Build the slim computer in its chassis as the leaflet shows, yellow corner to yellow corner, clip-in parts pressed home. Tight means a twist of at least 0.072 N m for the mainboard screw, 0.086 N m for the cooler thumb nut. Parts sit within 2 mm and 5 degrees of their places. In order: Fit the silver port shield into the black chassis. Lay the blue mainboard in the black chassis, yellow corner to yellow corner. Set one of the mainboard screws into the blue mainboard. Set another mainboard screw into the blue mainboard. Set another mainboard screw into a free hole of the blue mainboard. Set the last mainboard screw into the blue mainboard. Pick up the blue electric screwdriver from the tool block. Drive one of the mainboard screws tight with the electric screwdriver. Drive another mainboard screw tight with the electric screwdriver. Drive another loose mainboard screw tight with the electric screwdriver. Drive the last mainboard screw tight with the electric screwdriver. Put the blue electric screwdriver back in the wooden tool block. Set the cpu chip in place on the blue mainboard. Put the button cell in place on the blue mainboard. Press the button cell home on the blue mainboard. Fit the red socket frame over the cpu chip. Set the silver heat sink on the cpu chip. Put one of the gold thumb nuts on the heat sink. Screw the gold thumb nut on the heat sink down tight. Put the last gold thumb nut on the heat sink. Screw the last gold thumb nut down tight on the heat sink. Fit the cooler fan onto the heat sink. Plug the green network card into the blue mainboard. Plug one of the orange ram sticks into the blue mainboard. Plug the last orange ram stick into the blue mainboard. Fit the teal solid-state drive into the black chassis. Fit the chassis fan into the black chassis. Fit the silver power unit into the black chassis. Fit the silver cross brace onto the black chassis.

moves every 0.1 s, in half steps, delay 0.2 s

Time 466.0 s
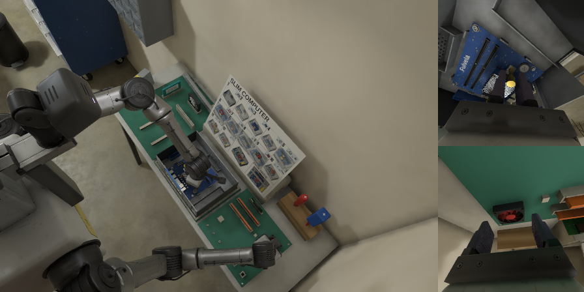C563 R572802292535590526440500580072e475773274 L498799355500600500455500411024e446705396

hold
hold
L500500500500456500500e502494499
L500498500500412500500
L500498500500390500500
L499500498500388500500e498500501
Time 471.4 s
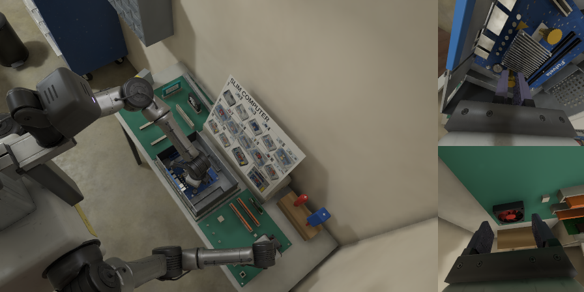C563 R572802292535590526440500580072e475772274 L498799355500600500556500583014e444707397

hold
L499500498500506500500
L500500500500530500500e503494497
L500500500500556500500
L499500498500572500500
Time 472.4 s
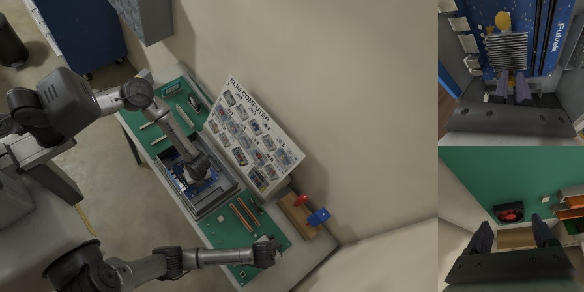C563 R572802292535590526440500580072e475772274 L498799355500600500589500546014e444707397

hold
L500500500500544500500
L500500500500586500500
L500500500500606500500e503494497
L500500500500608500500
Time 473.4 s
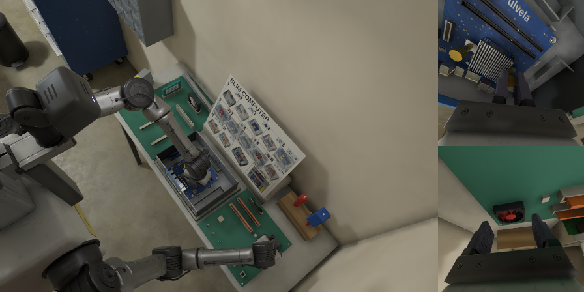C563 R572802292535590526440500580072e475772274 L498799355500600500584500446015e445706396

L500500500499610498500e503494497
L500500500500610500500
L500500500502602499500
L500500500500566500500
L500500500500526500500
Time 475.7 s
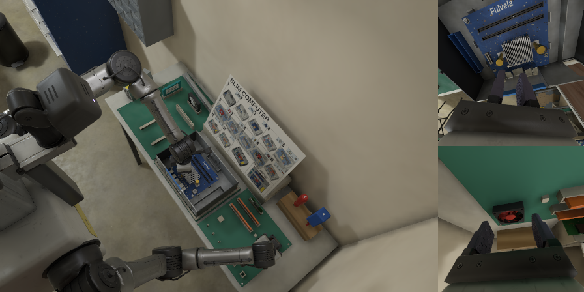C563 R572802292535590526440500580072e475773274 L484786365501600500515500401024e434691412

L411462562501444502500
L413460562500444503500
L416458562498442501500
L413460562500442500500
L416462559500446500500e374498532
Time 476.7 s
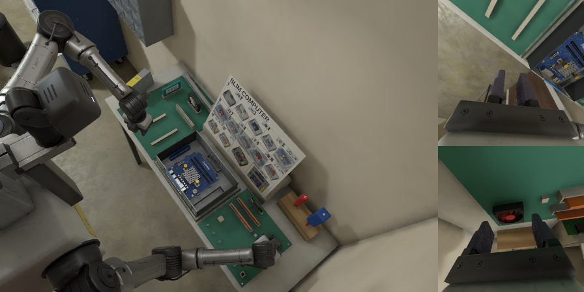C563 R572802292535590526440500580072e475772274 L440765396500600500592500460024e379683437

hold
hold
R500500497 B500500501
R499500493500502500500 B500500503
R499500487 B500500505
R500500482500502500500 B500500507
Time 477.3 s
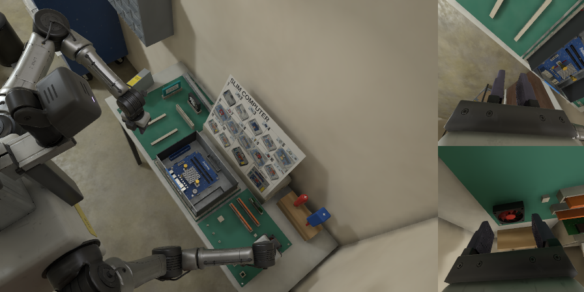C563 R572802292535590526439500580072e475772274 L439765397501600500593499462024e377683437

R500500476500504500500 B500500509
R499500472500506500500 B500500511
R499500469500506500500 B500500513
R500500466500506500500 B500500515
R500500460500506500500 B500500517
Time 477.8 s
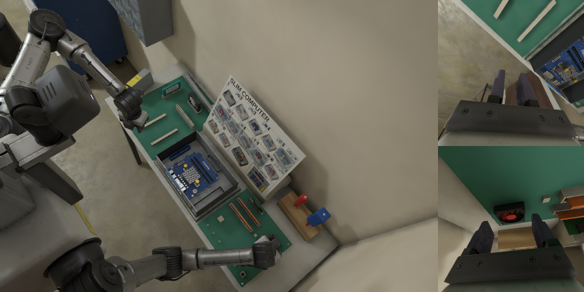C563 R572802292535590526440500580072e475773274 L436765398501600500594499465024e373683437

R500500455500508500500 B500500519
R499500450500508500500 B500500520
R499500450500508500500 B500500521
R498500446500508500500 B500500521
R500500445500510500500 B500500523
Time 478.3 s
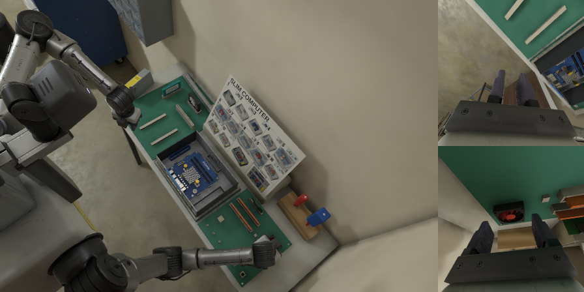C563 R572802292535590526440500580072e475774274 L430765400501600500595499470024e364683435

R498500443500510500500 B500500524
R498500443500510500500 B500500524
R498500440500510500500e494506481 B500500524
R500500439500510500500e494506481 B500500525
R498500440500510500500e494506478 B500500525
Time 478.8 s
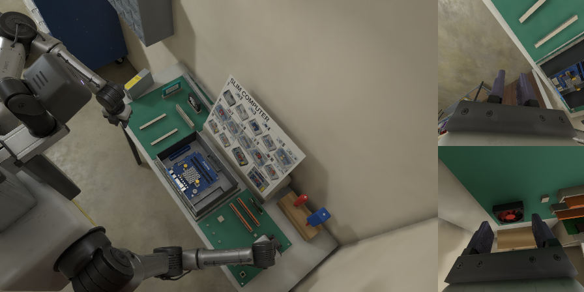C563 R572802292535590526440500580072e476776274 L420765402501600500598499479024e352683431

R498500440500510500500e495504476 B500500525
R498500440500510500500e495504476 B500500525
R500500442500508500500e495504476 B500500524
R498500443500508500500 B500500523
R499500448500508500500 B500500522
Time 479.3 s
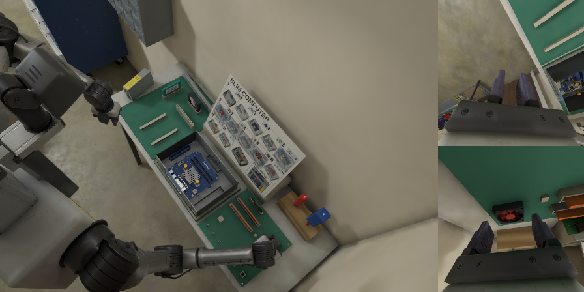C563 R572802292535590527440500580072e476777276 L410765404501600500599499488024e340683427

R499502448498510501500 B500500522
R501500452498508501500 B500500520
R500500455500508500500 B500500519
R500500457500506500500 B500500517
R500500463500506500500 B500500516
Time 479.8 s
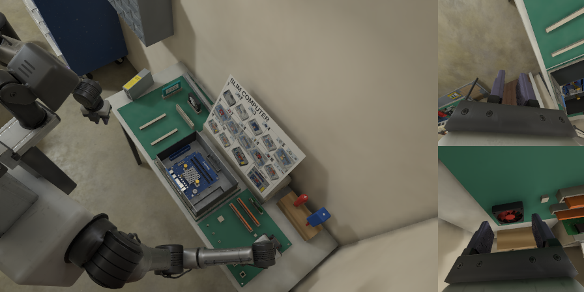C563 R572802292534590526440500580072e476778276 L401765405501600500600499496024e329683422

R499500469500506500500 B500500514
R499500472 B500500512
R500500476500504500500 B500500510
R501500480 B500500508
R499500487500502500500 B500500506
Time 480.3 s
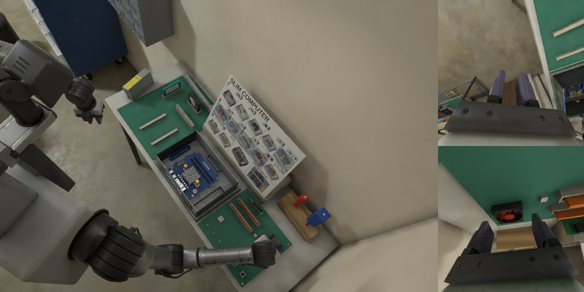C563 R572802293535590527439500580072e476778276 L395765405501600500600499501024e322683418

R501500492500502500500
B500500501
hold
hold
hold
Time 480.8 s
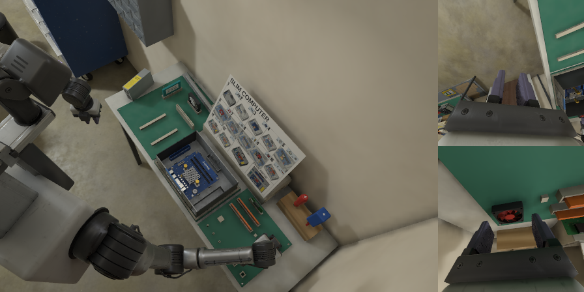C563 R572802292535590526439500580072e477779276 L392765405501600500600499503024e319683416

R514506507
R525510513
R530514516
R525516513500502500500
R514518507
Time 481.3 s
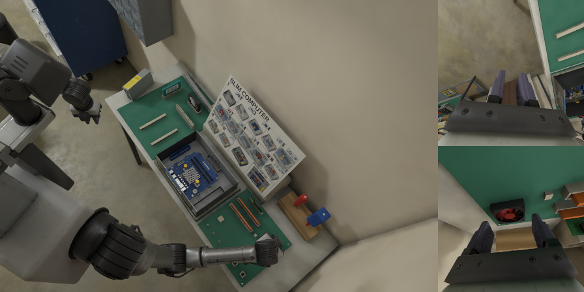C563 R575803294535590527439500580072e479778277 L392765405501600500600499503024e319683416

R504520505
R501520502
R500520500
hold
hold
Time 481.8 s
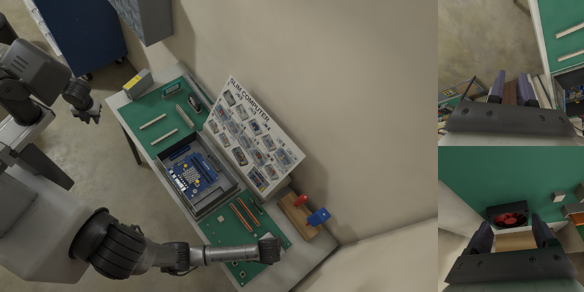C563 R578808296535590526440500580072e481777278 L392765405501600500600499503024e319683416

hold
R500500500500500500460
R500500500500500500460
R500500500500500500460
hold
R500500500500500500460
R500500500500500500460
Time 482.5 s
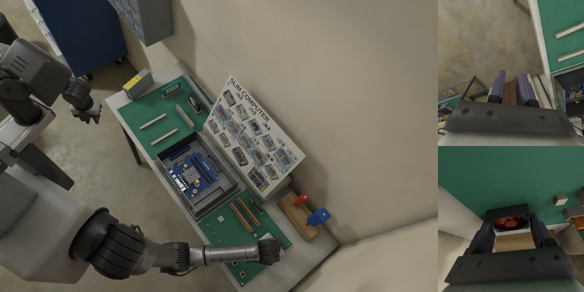C563 R578810296535590526440500580062e481777278 L392765405501600500600499503024e319683416

R500500500500500500490
R500500500500500500490
R498488501500498500490
R495464504
R477444520499488496500
R450442543499472490500
R426446561498462486500e448514501
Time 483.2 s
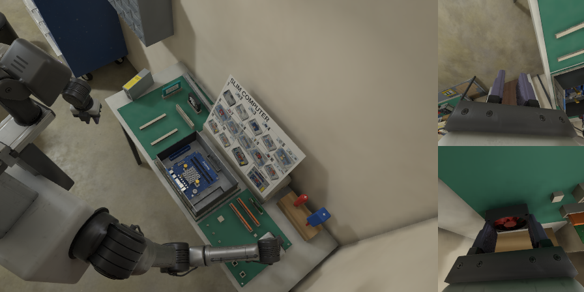C563 R578806296535590526439500580059e481777278 L392765405501600500600499503024e319683416

R416446568497456484500e445512500
R413444573497454484500
R413448573497454487500
R410456576495452488500
R407462579495448491500e469504495
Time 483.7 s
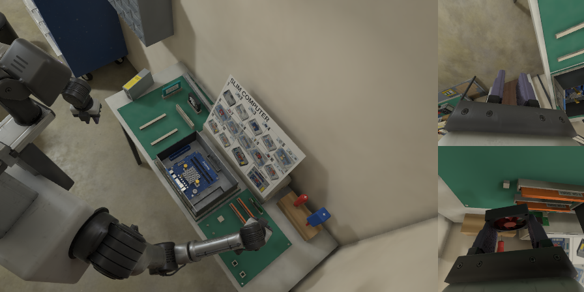C563 R560791311535586536418511556059e469780277 L392765405501600500600499503024e319683416

R404472578495446494500e475504498
R402478580497446497500e482502500
R401486578497444500500e489502502
R399492579494444502500e491500508
R398500578494446505500e495498515
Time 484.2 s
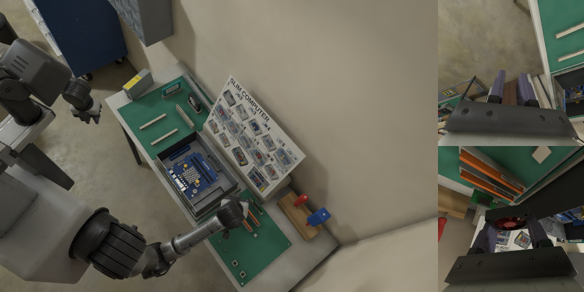C563 R535782331523586546403519514059e461781276 L392765405501600500600499503024e319683416

R398508578491448508500e496498522
R398518575489452512500e497498530
R400524577489454515500e496498538
R404528573490454516500e494496539
R412530566493458517500e493496538
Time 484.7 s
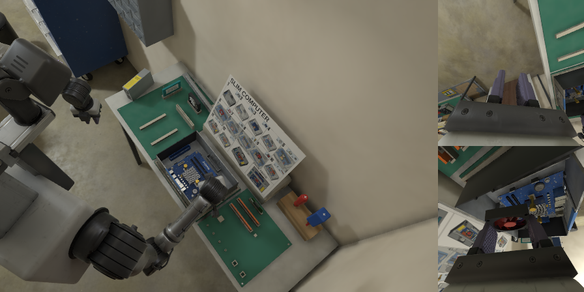C563 R509783351497590544406513467059e460781280 L392765405501600500600499503024e320683416

R433534548495468512500e493496525
R463544524498482507500e491500505
R488540508
R500522500
hold
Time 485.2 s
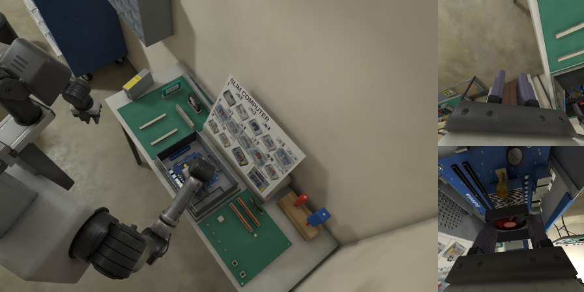C563 R490790365475590535420501440059e458780287 L392765405501600500600499503024e320683416

hold
hold
hold
hold
R500500500
hold
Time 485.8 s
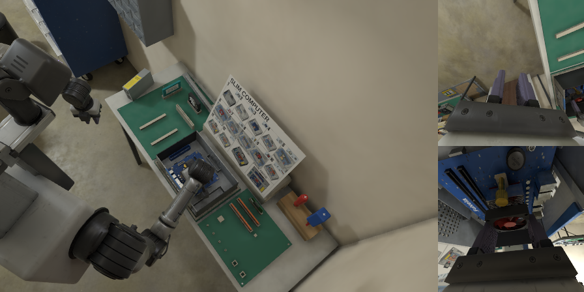C563 R490794365474590535421501439059e457780286 L392765405501600500600499503024e319683416

hold
R500510500
R501518502
R501522502
R501520502
R500512500
R500506500
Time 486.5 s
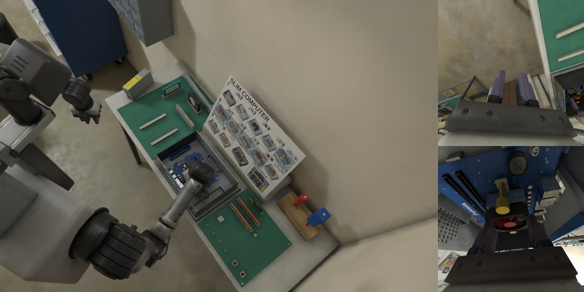C563 R490798365474590535421500439059e457780286 L392765405501600500600499503024e319683416

hold
R500506500500500500500
hold
R500510500
R500516500
R500520500
R500526500
R500530500
R500536500
hold
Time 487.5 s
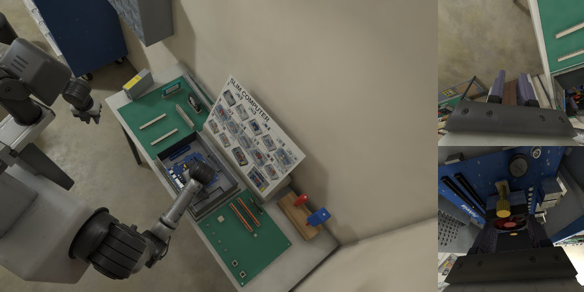C563 R490798365473590535421500439059e457780285 L393765405501600500600499503024e320683416

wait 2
R500526500
R500516500
R500508500
R500500500
R500498500
hold
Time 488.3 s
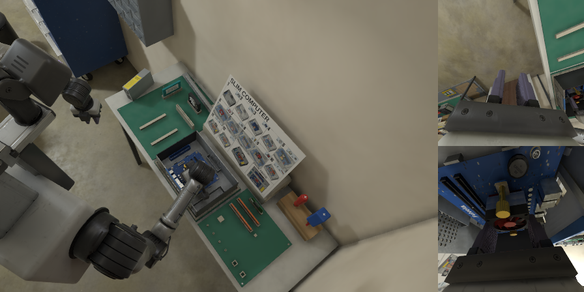C563 R490798365473590535421500439059e458781285 L392765405501600500600499503024e319683416

hold
R500498500500500500510
R500498500500500500506
hold
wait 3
R500496500
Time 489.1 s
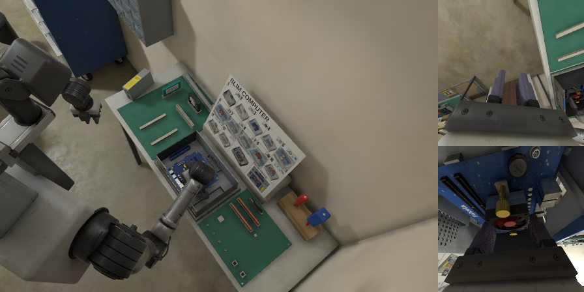C563 R490798365473590535421500439068e458780285 L392765405501600500600499503024e319683416

R504476499e498500510
R512456495500500497500
R543454479502498490500
R577462460501494483472
R602472446503494479500e587494451
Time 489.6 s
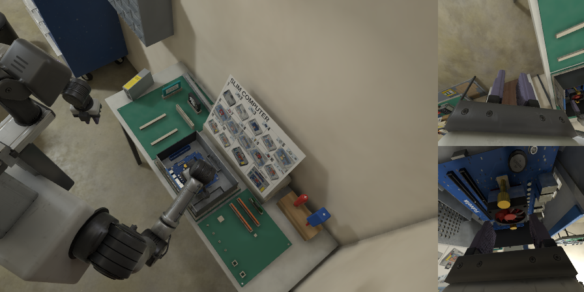C563 R490795365473590535421500439065e458780287 L392765404501600500600499503024e319683416

R610478444503494479500e620482419
R610484441500494482500e633468406
R606488442497496484500e606466427
R588494452495498488500e565474456
R563500466495498494500e537482478
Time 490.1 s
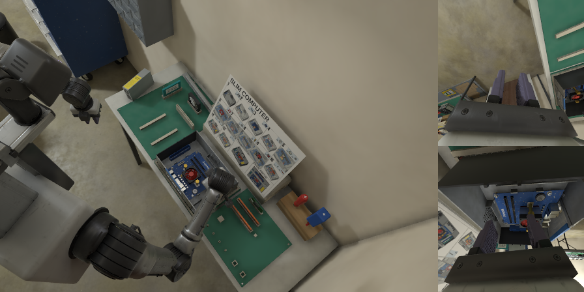C563 R515786352488593535425515435052e483777272 L392765405501600500600499503024e319683416

R544502478496498495500
R537502481
R553504470495500497500
R577508457492502499500
R594512447489504502500e545474488
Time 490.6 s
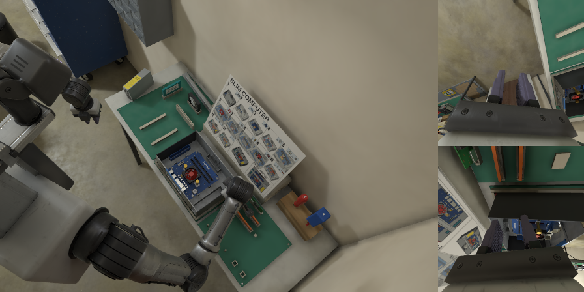C563 R532785343493595532428517433037e494772265 L392765405501600500600499503024e319683416

R603518442490506506500e546472492
R603524442489510509500e549470495
R600526445489512512500e551466501
R581520453491510511500e542470506
R561516466494508508500
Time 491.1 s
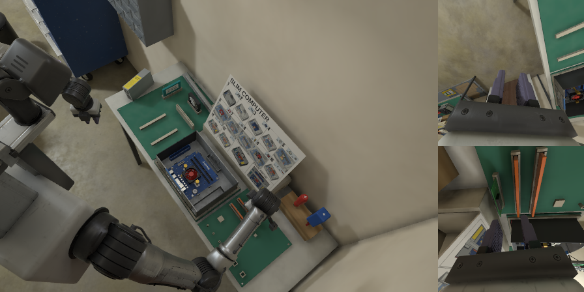C563 R556789330490597524424508435037e506765262 L392765405501600500600499503024e319683416

R530510482495504504500
R509504495
hold
hold
hold
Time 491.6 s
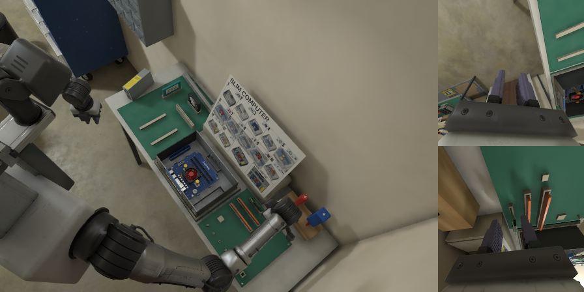C563 R569793322485597519421500439037e513760263 L392765405501600500600499503024e319683416

hold
hold
R489508512500502500486
R480518526500504500500
R472524532500506500500
R475524529500506500500
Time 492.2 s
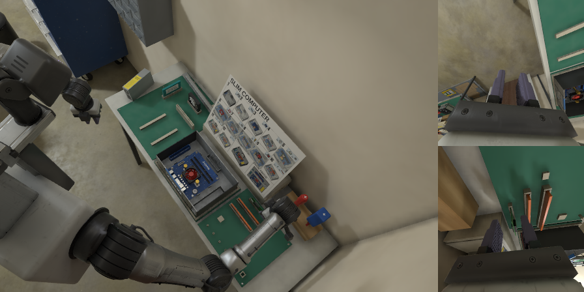C563 R568794324486597519420500440036e513760263 L393765404501600500600499503024e319683416

R483522520
R492522509
R498524504
R500524500
R500514500
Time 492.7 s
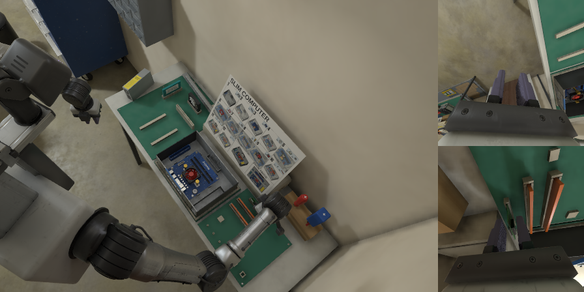C563 R563800329486597520418500442023e509763266 L392765405501600500600499503024e319683416

hold
hold
R500500500500500500477
hold
hold
hold
